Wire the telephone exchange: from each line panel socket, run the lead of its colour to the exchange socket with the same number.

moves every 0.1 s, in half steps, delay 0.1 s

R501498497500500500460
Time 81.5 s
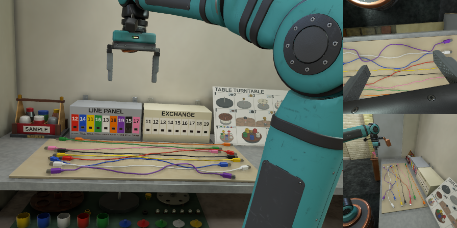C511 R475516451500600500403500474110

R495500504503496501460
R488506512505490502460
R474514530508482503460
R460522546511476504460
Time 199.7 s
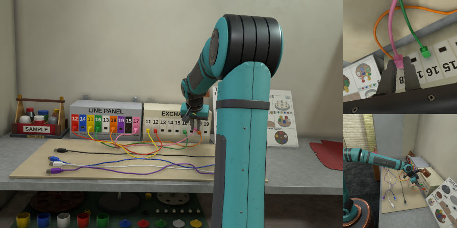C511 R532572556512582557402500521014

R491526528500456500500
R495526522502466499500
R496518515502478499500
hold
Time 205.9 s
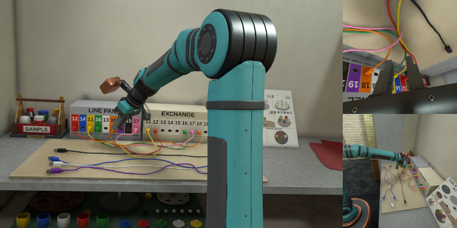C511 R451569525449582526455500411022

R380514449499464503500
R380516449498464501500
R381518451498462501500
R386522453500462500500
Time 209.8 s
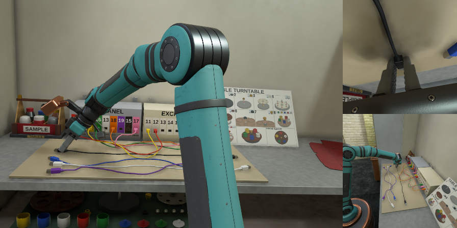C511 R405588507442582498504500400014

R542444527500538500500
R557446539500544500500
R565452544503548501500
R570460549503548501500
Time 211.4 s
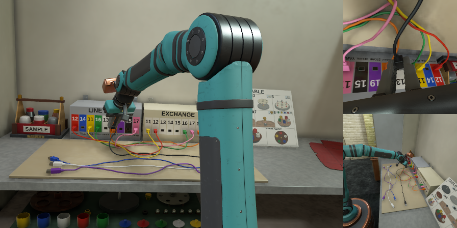C511 R445570537466581547418499442014

R560516564502548499500
R548524559502548499500
R534532552502546499500
R519534540502538499500
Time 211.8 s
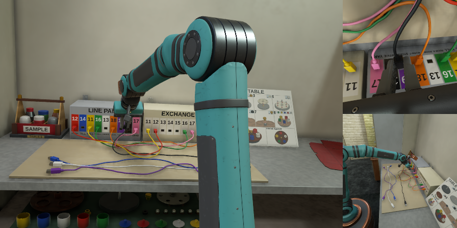C511 R456572548480581555406499467014

R508528525502528499500
R503516512500516500500
R502504504500508500500
hold
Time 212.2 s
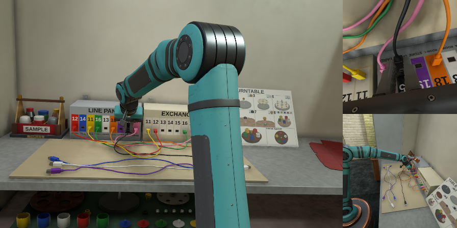C511 R459578555493581559401500489014

hold
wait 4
R499498498
hold
hold
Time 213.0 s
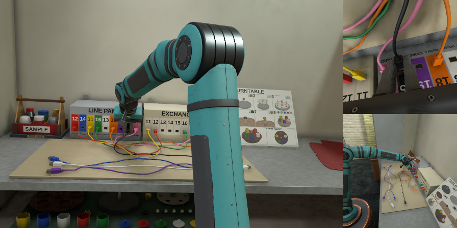C511 R459579555494581559400500490014

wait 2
R502498504
R502498508497500499500
R501498511
R500496513
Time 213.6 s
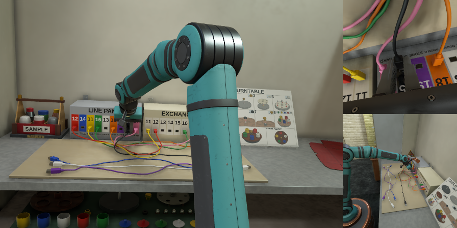C511 R459579556494581558400500490014

R500496513
R500498513
R500498513
R500498513
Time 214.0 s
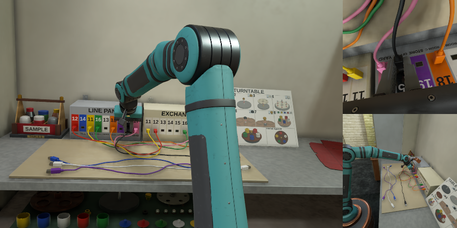C511 R459579558494582558400500490014

R500498513
R498498514
R499498516
R499498516503500501500
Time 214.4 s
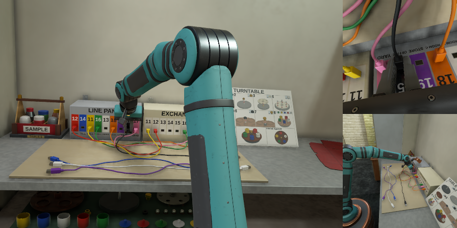C511 R458579560495582557400500490014

R500498513
hold
R499498512
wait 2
R500498504
R501498497
R502498495
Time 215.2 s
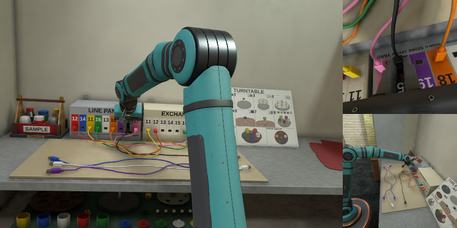C511 R458579560495582557400500491014

hold
hold
hold
R503498496500500500510
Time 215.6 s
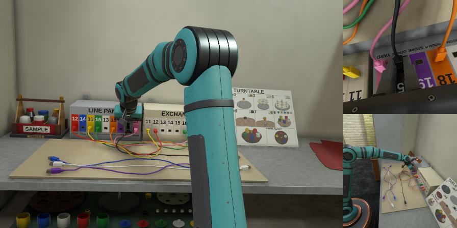C511 R458579560494581558400500490014

R501498497500500500508
hold
R501496497
R502492495500504500500
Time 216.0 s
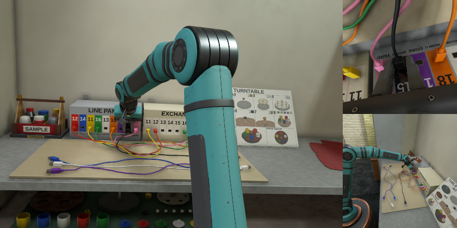C511 R458579560494581558400500490022

R506486488500510500500
R514476478500520500500
R527466465500530500500
R549458454500540500500
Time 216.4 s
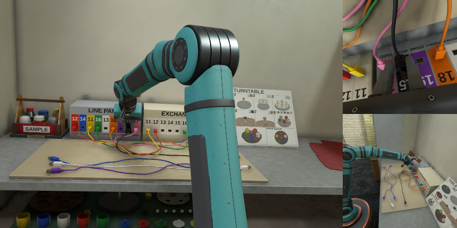C511 R459577559497581558400500495022

R572458446500544500500
R593462444500546500500
R609470445500544500500
R619478447499544498500
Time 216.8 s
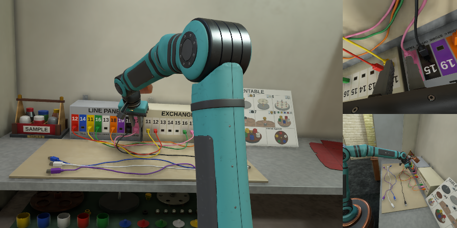C511 R471570549513581557403499523022

R623482452499544498500
R625488455497546499500
R626492457498546501500
R626496457497546499500
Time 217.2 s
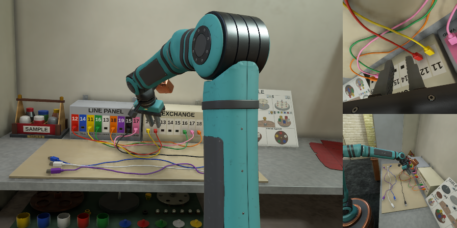C511 R492568541527582551412499547022

R627498459499546498500
R627502459499546498500
R628504461499544498500
R627506464499544498500
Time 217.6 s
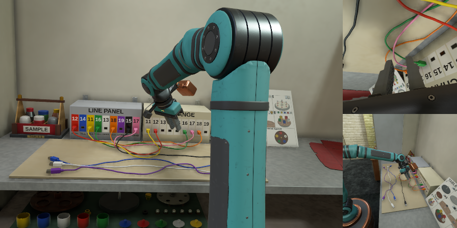C511 R510568535538582543425499566022

R627510464499546498500
R627512464499546498500
R627514464500546500500
R627518464498544501500
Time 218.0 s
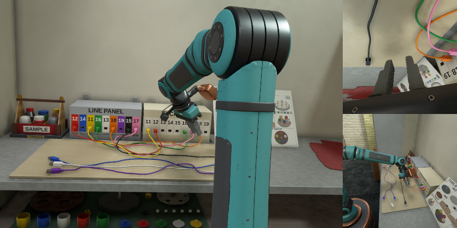C511 R534570528549582530448499585022

R625522464498544501500
R619526465497546499500
R605528469499546498500
R585528473499542498500
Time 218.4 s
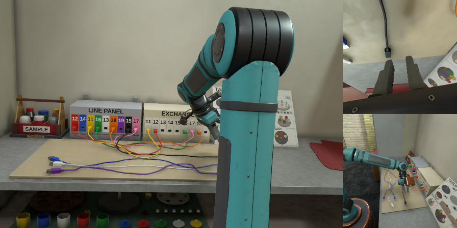C511 R554574522554582516472500596022

R563524479499532498500
R540518485499522498500
hold
hold
